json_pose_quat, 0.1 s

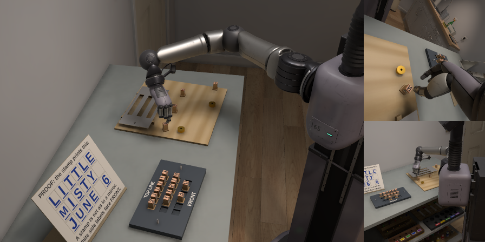R 305 -473 73, 0 1 -100, 26 96 1, 11, tips 13 23 104, 13 57 105, 5 37 62, -8 34 55. Base. Camera 1001 448 935, -51 -61 -61, -77 64 0
{"arm": {"position": [0.305, -0.473, 0.073], "rotation": [0.001, 0.132, 0.991, 0.004], "gripper": 0.011, "thumb": [0.013, 0.023, 0.104], "index": [0.013, 0.057, 0.105], "middle": [0.005, 0.037, 0.062], "ring": [-0.008, 0.034, 0.055]}, "base": [0.000, 0.000, 0.000]}

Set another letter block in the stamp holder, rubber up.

{"arm": {"position": [0.297, -0.483, 0.062], "rotation": [-0.001, 0.156, 0.988, 0.000], "gripper": 0.012, "thumb": [0.013, 0.022, 0.105], "index": [0.013, 0.056, 0.105]}}
